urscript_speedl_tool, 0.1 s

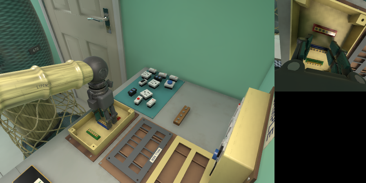R -147 509 447, 0 100 -1, 80 0 -60, 53. Camera 1321, -2 64 77, 100 4 0

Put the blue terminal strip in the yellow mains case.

speedl(in_tool([0.000, 0.000, 0.000, 0.00, 0.00, 0.00]), a=5)
rq_move(112)
